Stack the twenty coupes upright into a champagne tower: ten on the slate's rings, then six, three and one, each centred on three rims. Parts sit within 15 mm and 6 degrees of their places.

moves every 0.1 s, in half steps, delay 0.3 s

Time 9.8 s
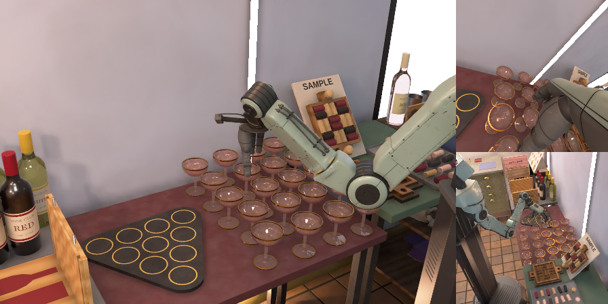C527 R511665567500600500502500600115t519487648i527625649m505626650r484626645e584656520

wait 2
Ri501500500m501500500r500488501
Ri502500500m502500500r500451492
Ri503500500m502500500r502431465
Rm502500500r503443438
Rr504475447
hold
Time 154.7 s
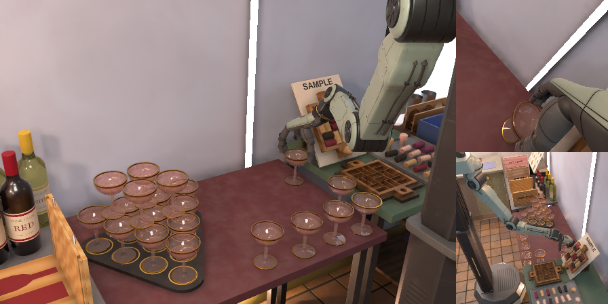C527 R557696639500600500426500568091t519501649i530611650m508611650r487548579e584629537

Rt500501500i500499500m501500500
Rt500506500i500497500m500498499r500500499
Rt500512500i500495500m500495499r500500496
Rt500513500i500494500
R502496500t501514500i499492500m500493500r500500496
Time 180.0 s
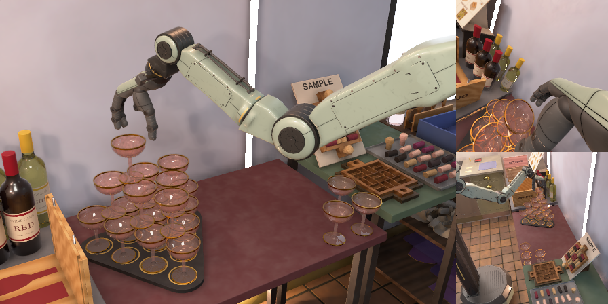C527 R441629543499600500421499562094t519500648i530613650m509613649r487548579e535607489

R598534532500514498500
R599536530498514498500
R598538532498514498500
R598540532500516498500
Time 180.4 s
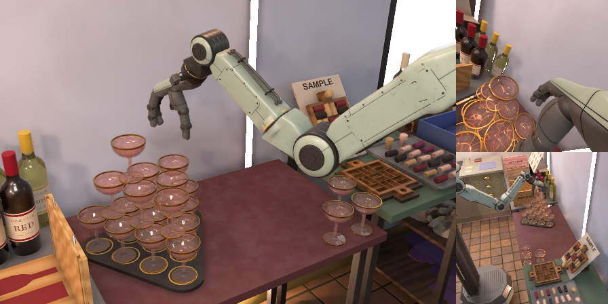C527 R463633551499600500428499570095t519499648i530613650m509613649r487548579e547618489

R596540532500516498500
R594540532500514500500
R594540532500514500500
R595540530500514498500
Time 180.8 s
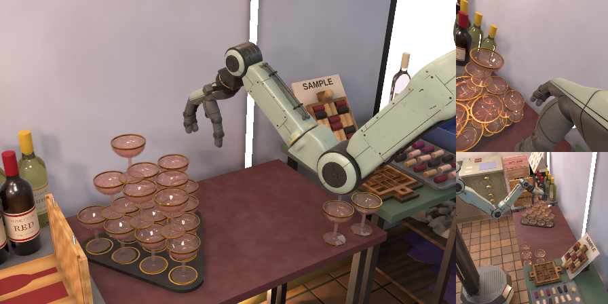C527 R484642558500600500437500578095t519499648i530613650m509613649r487548579e560627488

R597540530500514498500
R594542532500514498500
R594540532500514498500
R594540532500514498500
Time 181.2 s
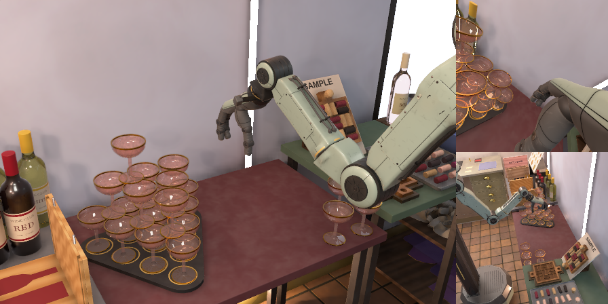C527 R505650565499600500446500584095t519499648i530613650m509613649r487548579e573634485

R594540532500514500500
R595540530500514500500
R595540530500514498500
R595540530500514498500
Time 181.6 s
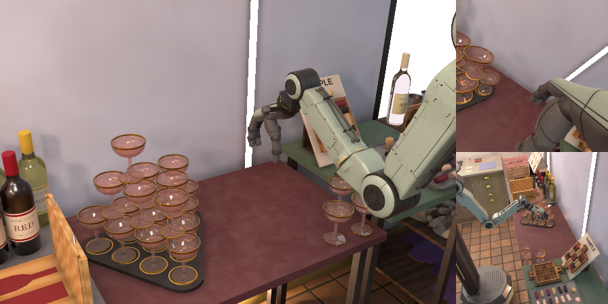C527 R527659572500600500455500589095t519499648i530613650m509613649r487548579e584638481

R594540532500514498500
R594542532500516498500
R592542532500514500500
R593542530500514500500
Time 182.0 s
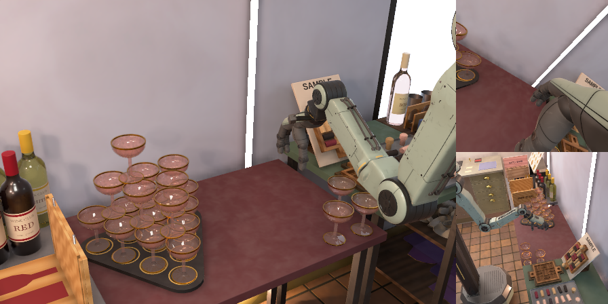C527 R548668579500600500465500594095t519499648i530613650m509613649r487548579e592640478

R595542530502514498500
R591544529502514498500
R579542526500516498500
R566536522500514498500
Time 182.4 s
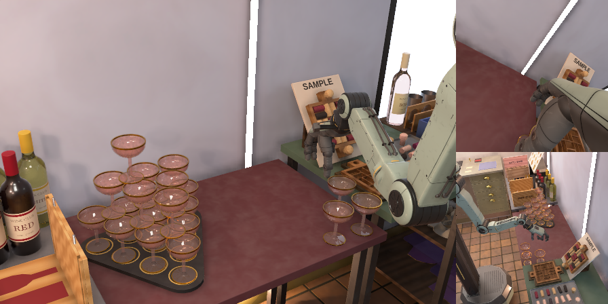C527 R569678586499600499475501597095t519499648i530613650m509613649r487548579e598641477

R546528517502510498500
R527522510502506498500
R512512504
hold
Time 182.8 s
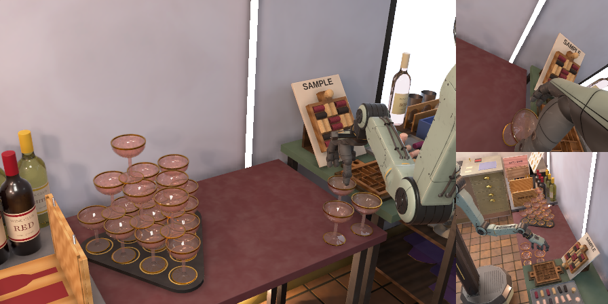C527 R585687591499600499485501599095t519499648i530613650m509613649r487548579e601641478

hold
hold
hold
hold
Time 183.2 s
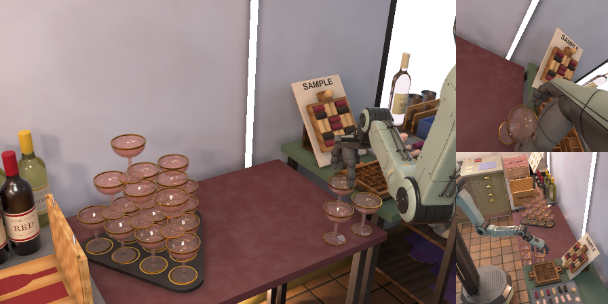C527 R588689592500600500487500599095t519499648i530613650m509613649r487548579e602641478

R498498498
hold
R498500500
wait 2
R500514500
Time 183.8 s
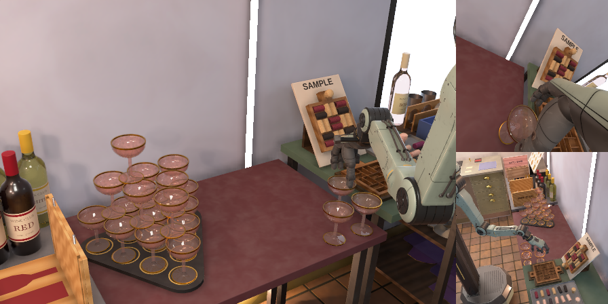C527 R588689592500600500487500599095t519499648i530613650m509613649r487548579e602641477

R500530500t500501500i500498500m500499500
R500532500
R500528500t500503500i500498500m500498500
R500518500t500506500i500495500m500495500
